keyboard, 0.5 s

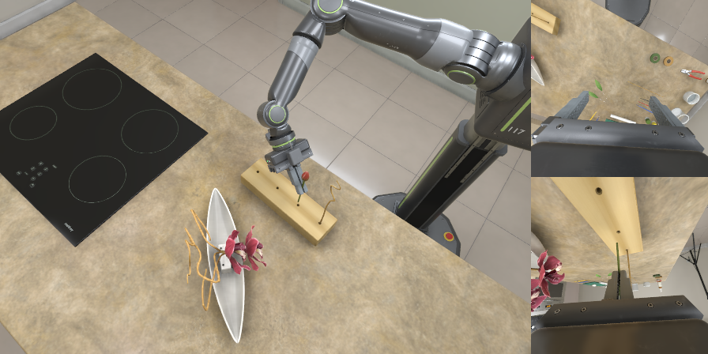R 130 836 481, 40 67 -63, 85 0 53, 3. L 497 499 109, 1 100 0, 94 0 -34, 110. Camera 979, 4 85 52, 100 -4 0

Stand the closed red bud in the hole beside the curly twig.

R> d2 f14 w2 z2
